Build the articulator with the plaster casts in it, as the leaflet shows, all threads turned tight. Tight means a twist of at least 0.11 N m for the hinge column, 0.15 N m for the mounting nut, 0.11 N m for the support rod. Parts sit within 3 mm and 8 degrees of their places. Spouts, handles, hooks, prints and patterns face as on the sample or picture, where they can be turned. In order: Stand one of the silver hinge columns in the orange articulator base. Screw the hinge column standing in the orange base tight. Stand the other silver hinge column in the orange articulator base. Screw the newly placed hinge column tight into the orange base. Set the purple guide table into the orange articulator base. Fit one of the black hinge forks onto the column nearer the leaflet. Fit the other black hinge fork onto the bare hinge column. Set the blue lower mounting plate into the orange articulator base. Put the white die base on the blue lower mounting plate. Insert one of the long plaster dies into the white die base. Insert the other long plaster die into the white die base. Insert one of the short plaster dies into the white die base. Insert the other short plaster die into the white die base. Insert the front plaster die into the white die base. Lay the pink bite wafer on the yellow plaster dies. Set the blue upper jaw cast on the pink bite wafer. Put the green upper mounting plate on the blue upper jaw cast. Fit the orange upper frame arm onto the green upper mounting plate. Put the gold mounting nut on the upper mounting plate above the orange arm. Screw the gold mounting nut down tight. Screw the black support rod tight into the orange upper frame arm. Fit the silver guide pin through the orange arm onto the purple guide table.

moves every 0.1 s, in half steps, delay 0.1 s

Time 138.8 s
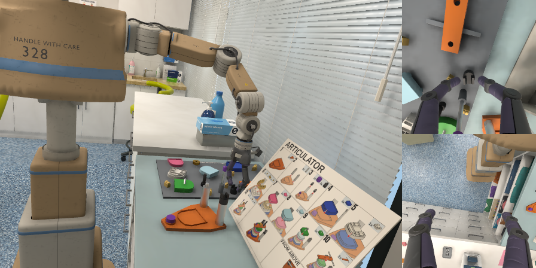C517 R362520419500600500594500533126t500426646i500574647e308451425 L549616484500600500549500413033t500525645i500475647e525511520

hold
hold
Lt500489501i500511500
Lt500494499i500511497
Lt500497500i500504500
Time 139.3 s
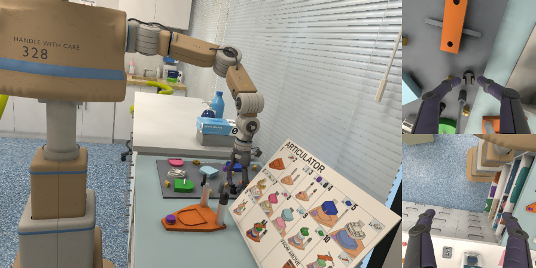C517 R362520419500600500594500533126t500426646i500574647e308451425 L549616484500600500549500413030t500524646i500477647e525511520

Lt500498499i500503499
Lt500485495i500518493
Lt500474489i500534482
Lt500471484i500540474
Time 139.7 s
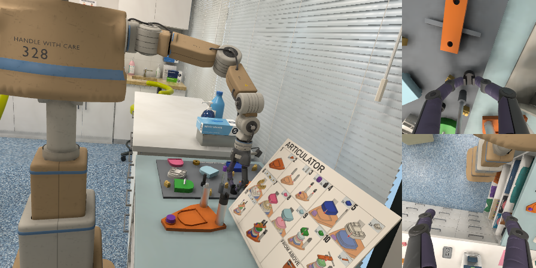C517 R362520419500600500594500533126t500426646i500574647e308451425 L549616484500600500549500413016t500517645i500484646e525511520

Lt500472485
Li500540475
L496494501
L496488501
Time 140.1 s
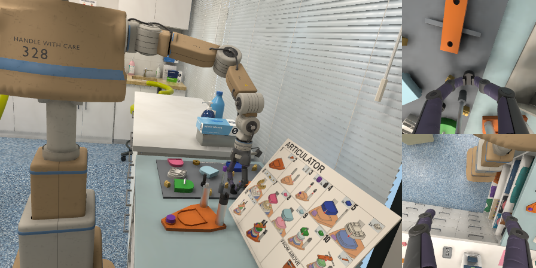C517 R362520419500600500594500533126t500426646i500574647e308451425 L549616484500600500549500413014t500515645i500485645e525511520

L498476502
L498456498500498500500
L499432492500494500500
L499414478500484500500
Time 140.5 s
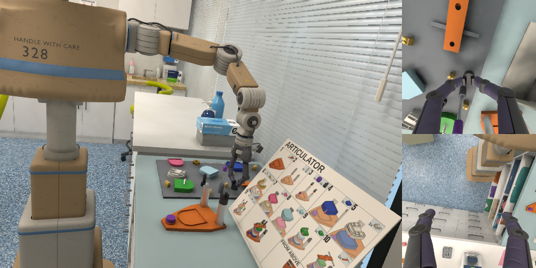C517 R362520419500600500594500533126t500426646i500574647e308451425 L549610483501600500549500413014t500515645i500485645e525509521

L499408462500470500500
L497416449500458502500
L494430439502448502500
L487446434502440500500e497472435
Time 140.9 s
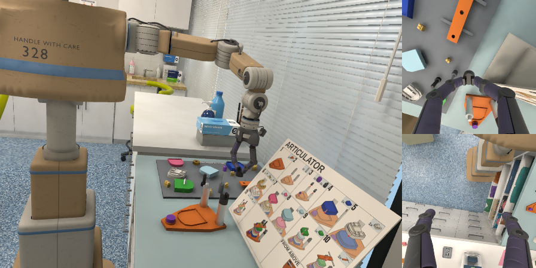C517 R362520419500600500594500533126t500426646i500574647e308451425 L549595477500600499565499424014t500515645i500485645e526505520

L478462437502436500500e494474437
L470472441500432500500e493476447
L460484450500430500500e489482450
L453492457500430500500e489490458
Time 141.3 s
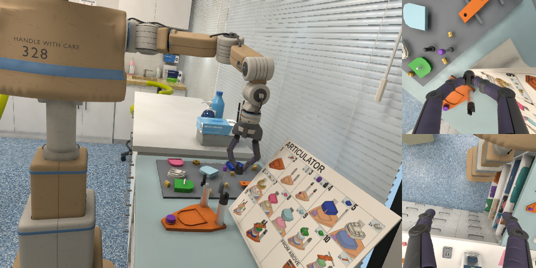C517 R362520418500600500594500533126t500426646i500574647e308451425 L545587462500600500594500465014t500515645i500485645e524500509

L444500464500428500500e492496469
L437506471500430502500e495502477
L430512480500434502500e496504483
L429518490500440502500
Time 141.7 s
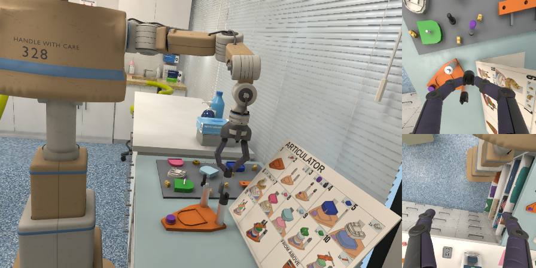C517 R362520419500600500594500533126t500426646i500574647e308451425 L534588455500600501599500513014t500515645i500485645e523498503

L436518497500448500500
L450516499500460500500
L464516501500474502500
L479512503500486502500
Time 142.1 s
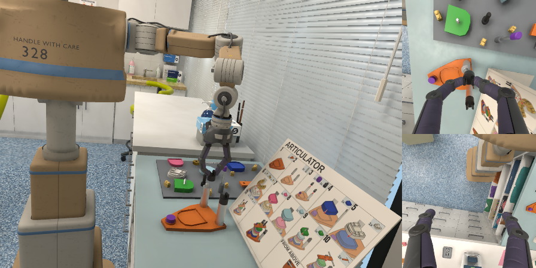C517 R362520419500600500594500533126t500426646i500574647e308451425 L523591454500600501591500542014t500515645i500485645e523500502

hold
L496498501498498500500
hold
hold
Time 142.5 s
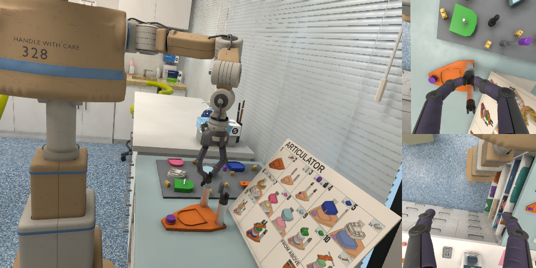C517 R362520419500600500594500533126t500426646i500574647e308451425 L521593454499600501588500548014t500515645i500485645e523502502

hold
L500504502500500502500
L502510502499500504500
L499512504
L497508504
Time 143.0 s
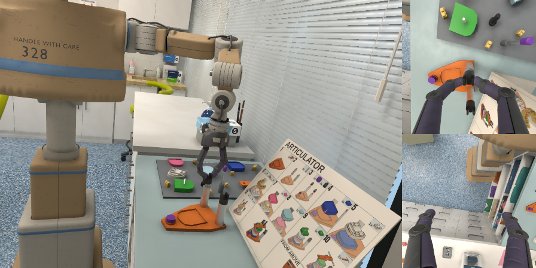C517 R362520419500600500594500533126t500426646i500574647e308451425 L521595454498600500587502548014t500515645i500485645e523502502

L496508501
L498510502
L498514502
L498514502
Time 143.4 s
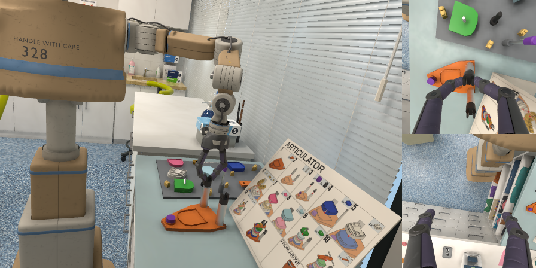C517 R362520419500600500594500533126t500426646i500574647e308451425 L521596454497600500588502548013t500515644i500485645e523503502

L497516504
L497518504
L497518504
L499520504
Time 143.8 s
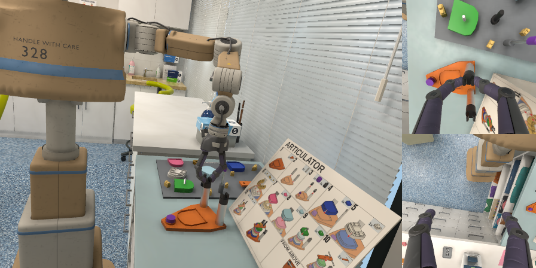C517 R362520419500600500594500533126t500426646i500574647e308451425 L521598454497600500588502548013t500514644i500485645e523504502

hold
L499520504
hold
hold
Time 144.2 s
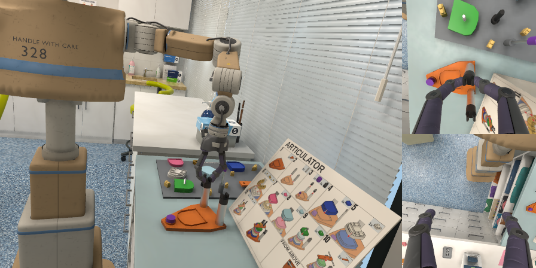C517 R362520419500600500594500533126t500426646i500574647e308451425 L521598454497600499587503548013t500515644i500485645e523504502

L499522504
L499526504
L499528504
hold
L499528504
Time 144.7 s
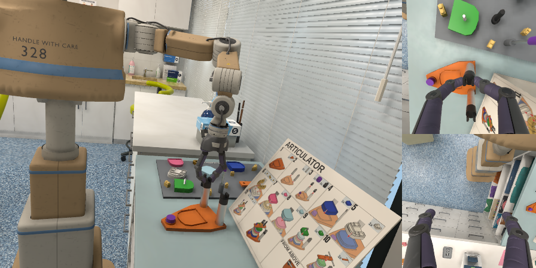C517 R361520419500600500594500533126t500426646i500574647e308451425 L521598454497600499587503548013t500515644i500485645e523504502

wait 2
L500514502t500486494i500522491
L498500502t500499500i500501500
L498496502t500502500i500498500
L498494502t500503500i500497500
L496486503
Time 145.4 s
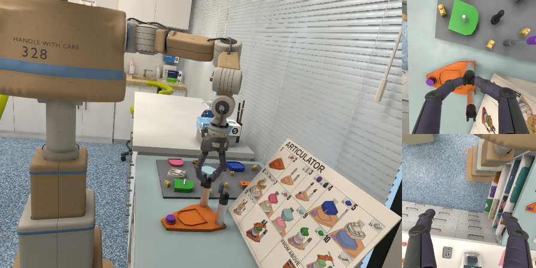C517 R362520418500600500594500533126t500426646i500574647e308451425 L521598453497600500588502548017t500517644i500483646e523504501

L496478503
L496470501
L496466501
L498468502t500502501i500498501
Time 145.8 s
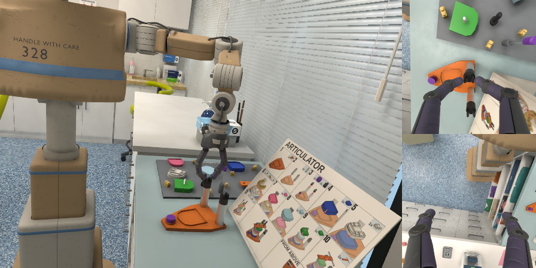C517 R362520419500600500594500533126t500426646i500574647e308451425 L521595454497600500587502548021t500519644i500482645e523503503

L498476502t500503501i500497501
L498486502t500503501i500496501
L496492501t500503501
hold
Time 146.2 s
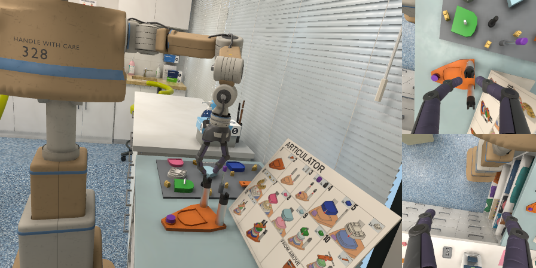C517 R362520419500600500594500533126t500426646i500574647e308451425 L521590454497600500588502548026t500521645i500479646e523501503

hold
Lt500496500i500504500
L498498502500500498500
L498498502501500496500t500495500i500504500
L497498504501500496500t500496500i500505500
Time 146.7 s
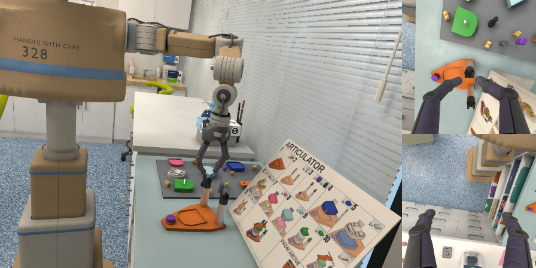C517 R362520419500600500594500533126t500426646i500574647e308451425 L521590454498600500588502548024t500520646i500480646e523501503

Lt500496500
L496498501500500498500t500496500i500504500
L496498501t500496500i500505500
Lt500496500
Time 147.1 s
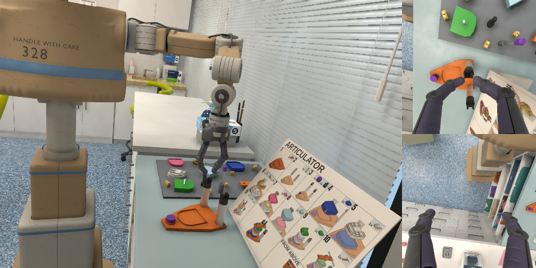C517 R362520419500600500594500533126t500426646i500574647e308451425 L521590454500600500588500548014t500515646i500485646e523501503

Lt500496500i500505500
Lt500496500i500505500
Lt500496500i500505500
Lt500496500i500505500
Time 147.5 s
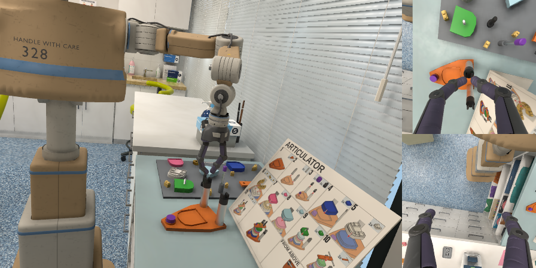C517 R362520419500600500594500533126t500426646i500574647e308451425 L521590454500600500588500548004t500511646i500490647e523501503

Lt500496500i500505500
Lt500497499i500505498
Lt500487494i500519490
Lt500485493i500522488
Lt500492497i500512495
Lt500498499i500504498
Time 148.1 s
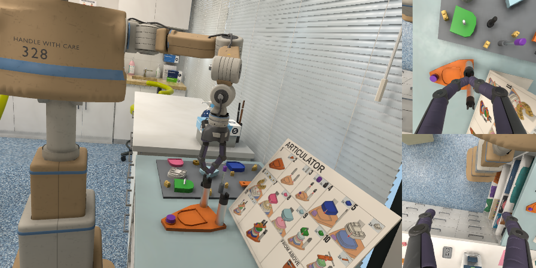C517 R362520419500600500594500533126t500426646i500574647e308451425 L521590454500600500588500548000t500506645i500495646e523501503

L498498502t500499499
L498502502i500504498
L498508502
L496510499
L496510499
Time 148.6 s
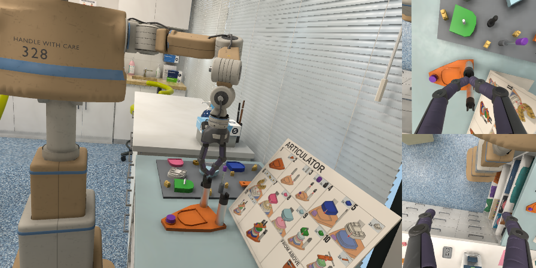C517 R362520419500600500594500533126t500426646i500574647e308451425 L521592454500600500588500548000t500507646i500494646e523501503

L498508502t500498499
L497506504
L498506502
L496508501t500493496i500512494
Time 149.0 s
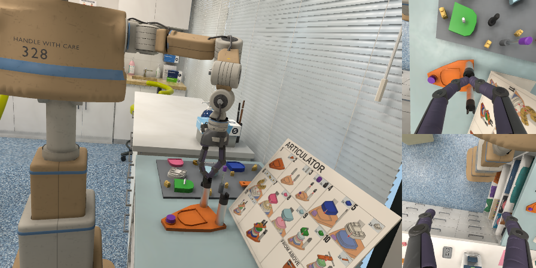C517 R362520419500600500594500533126t500426646i500574647e308451425 L521594454500600500588500548000t500507645i500494646e523502502

L496510501t500482490i500527483e499500492
L496512501t500473482i500538470e497498492
L498514502t500475483i500537470
L496516501t500482488i500529479
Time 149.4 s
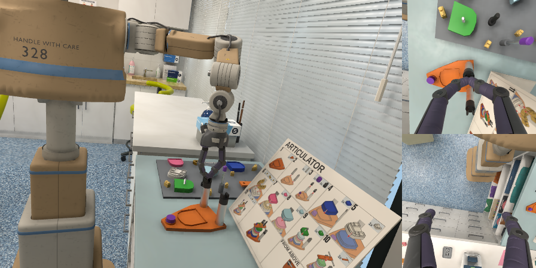C517 R362520419500600500594500533126t500426646i500574647e308451425 L521595454500600500587499548000t500505643i500495645e523502501

L498516502t500480488i500532478
L498518502t500476485i500536473
Lt500505503i500498503
Lt500504503
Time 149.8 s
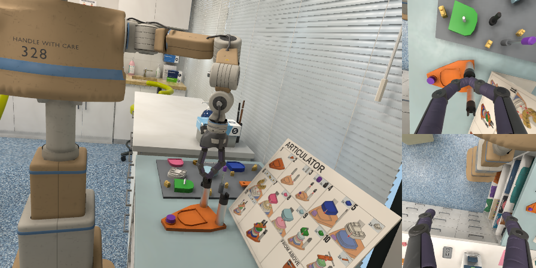C517 R362520419500600500594500533126t500426646i500574647e308451425 L521595453500600500587500548000t500505642i500496643e523502501

L499518504
Li500498503
L501518504t500502503
L501512504t500504502i500497502
L501504504t500493497i500514493
L501494504t500482490i500528482
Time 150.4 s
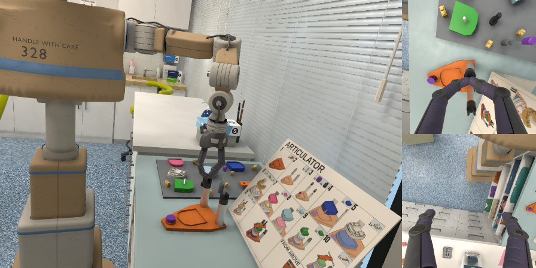C517 R362520419500600500594500533126t500426646i500574647e308451425 L521595453500600500587500549000t500507643i500496644e523502501

L499484504t500476486i500535474
L497476504t500477486
L496474503i500535474
L495480505
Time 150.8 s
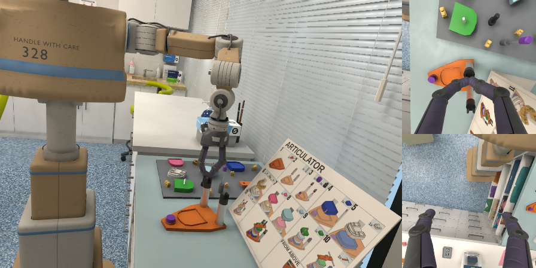C517 R363520418500600500594500533126t500426646i500574647e308451425 L521593453500600500588500548000t500506643i500496644e523501502

L496486503
L498492500
hold
Lt500481488i500532478
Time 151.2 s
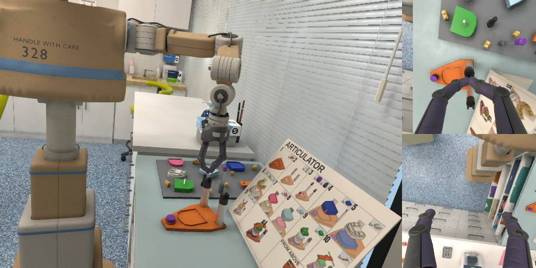C517 R362520419500600500594500533126t500426646i500574647e308451425 L521590454500600500588500548000t500506643i500496644e523500503

Lt500487492i500524485
Lt500494496i500515492
Lt500500499i500506497
Lt500506501i500497501
L497498504
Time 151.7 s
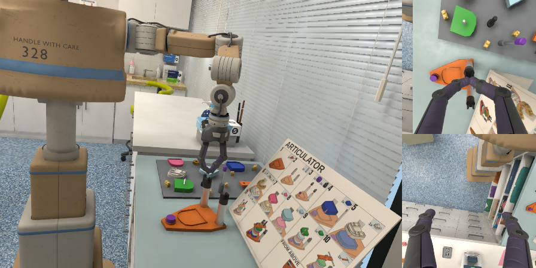C517 R362520419500600500594500533126t500426646i500574647e308451425 L521590454500600500588500548000t500508643i500496644e523500502

hold
Lt500495498i500507496
L496496501t500483492i500524486
Lt500474484i500535473
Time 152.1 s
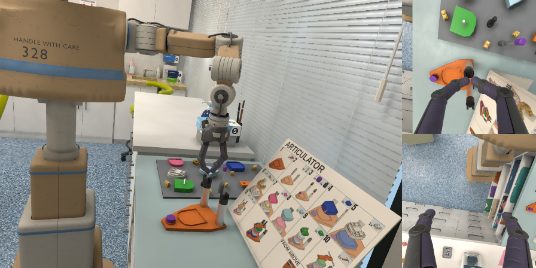C517 R362520419500600500594500533126t500426646i500574647e308451425 L521591454500600500588500548000t500510643i500496644e523500503

Lt500480488i500528480
Lt500487493i500519488
Lt500494497i500511494
Lt500501500i500501499
Lt500505502i500494503
Lt500505501
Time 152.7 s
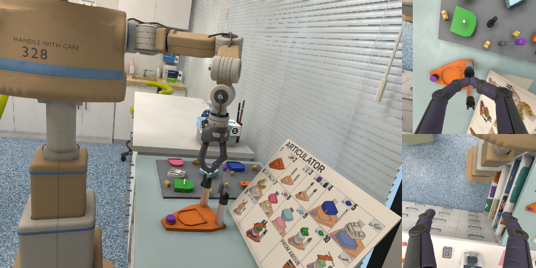C517 R362520419500600500594500533126t500426646i500574647e308451425 L521590454500600500588500548000t500508643i500497643e523500503

Lt500503501i500496502
Lt500490496i500514493
Lt500478489i500529480
Lt500474485i500535473
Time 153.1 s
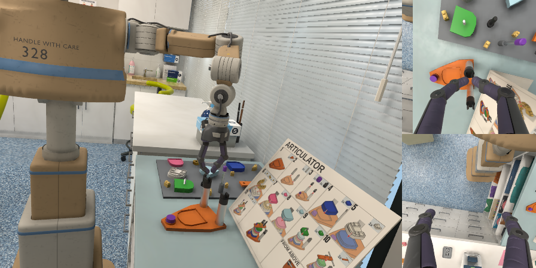C517 R362520419500600500594500533126t500426646i500574647e308451425 L521590454500600500588500548001t500512643i500494645e523500503

Lt500480488i500528479
Lt500487492i500520487
Lt500493496i500512493
Lt500500499i500503499
Lt500506502i500493503
hold
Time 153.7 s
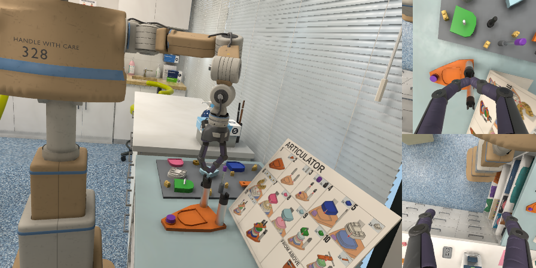C517 R362520419500600500594500533126t500426646i500574647e308451425 L521590454500600500588500548000t500509642i500497643e523500503

hold
Lt500491496i500513493
Lt500478489i500530481
Lt500474485i500536474
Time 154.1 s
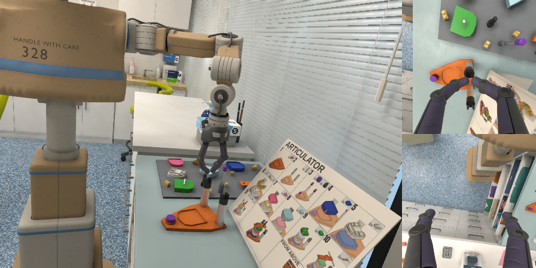C517 R362520419500600500594500533126t500426646i500574647e308451425 L521590454500600500588500548003t500512643i500493645e523500503

Lt500480488i500527480
Lt500487493i500519488
Lt500494497i500511494
Lt500501500i500502499
Lt500507502i500493503
hold
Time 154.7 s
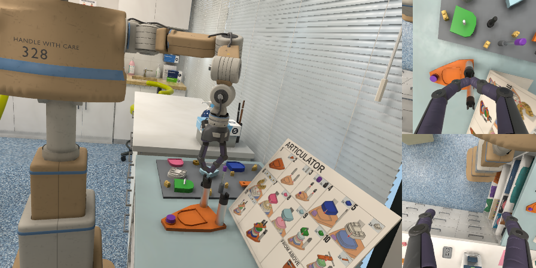C517 R362520419500600500594500533126t500426646i500574647e308451425 L521590454500600500588500548000t500510642i500497643e523500503

hold
Lt500495498i500507497
Lt500482492i500524486
Lt500472485i500536473
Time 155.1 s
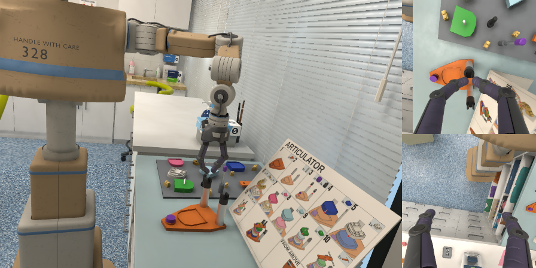C517 R362520419500600500594500533126t500426646i500574647e308451425 L521590454500600500588500548005t500514644i500492645e523500503

Lt500477487i500530477
Lt500485491i500522485
Lt500491495i500514492
Lt500498498i500506497
Lt500505501i500496502
Lt500507502i500493503
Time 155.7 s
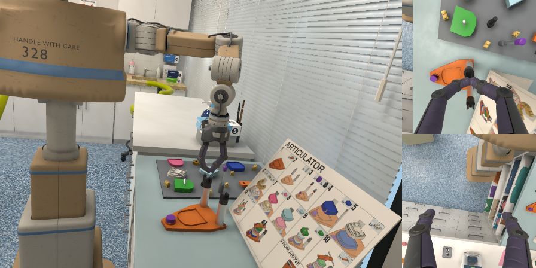C517 R362520419500600500594500533126t500426646i500574647e308451425 L521590454500600500588500548000t500509642i500497642e523500503

Li500493503
Lt500496499i500505498
Lt500482492i500523486
Lt500472484i500536473
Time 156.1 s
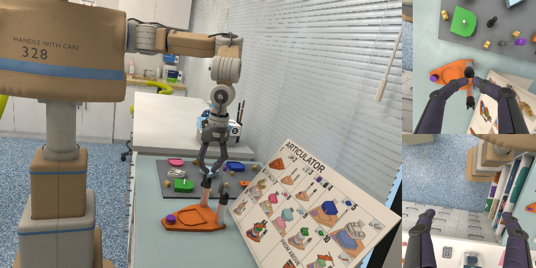C517 R362520419500600500594500533126t500426646i500574647e308451425 L521590454500600500588500548001t500512643i500494644e523500503

Lt500478487i500530477
Lt500485491i500522485
Lt500492495i500514492
Lt500498499i500505498
Lt500505502i500496503
Lt500506503i500492504
Lt500505502i500493503
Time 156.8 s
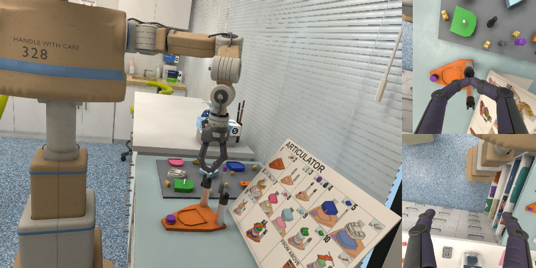C517 R362520419500600500594500533126t500426646i500574647e308451425 L521590454500600500588500548000t500510642i500497643e523500503

Lt500496498i500505497
Lt500483491i500524485
Lt500473484i500536473
Lt500478487i500530478
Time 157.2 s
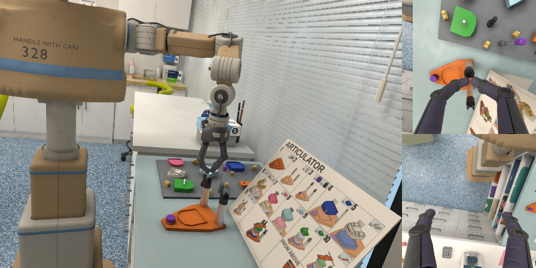C517 R362520419500600500594500533126t500426646i500574647e308451425 L521590454500600500588500548000t500509642i500497642e523500503

Lt500485492i500521486
Lt500492496i500513493
Lt500499499i500504498
Lt500505502i500495503
Lt500507503i500493504
Lt500505502
